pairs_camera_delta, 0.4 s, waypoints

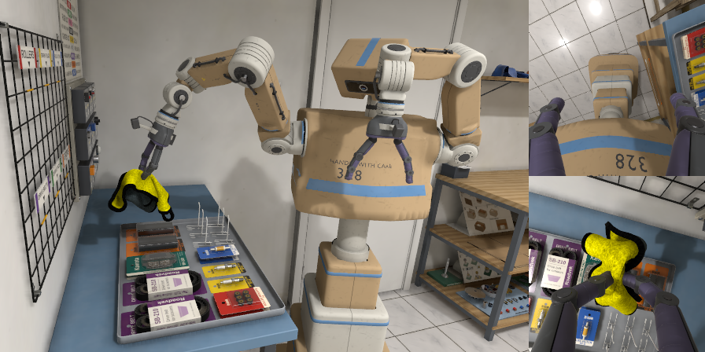R -335 -7 1003, -43 90 12, -51 -34 79, 4, tips 0 -10 145, 0 11 146. L 279 1 876, -6 96 28, -100 -6 -3, 126, tips 0 75 146, 0 -74 147. Base. Camera 566, 7 -96 -28

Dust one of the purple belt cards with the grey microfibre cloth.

R: position x=-1 y=+0 z=+0 rotation rx=+0.2 ry=-0.1 rz=+0.1 grip=-4 thumb thumb_x=+0 thumb_y=+25 thumb_z=-14 index index_x=+0 index_y=-36 index_z=-23 | L: position x=+0 y=+0 z=+0 | base forward=+0 left=+0 turn_left=+0.0
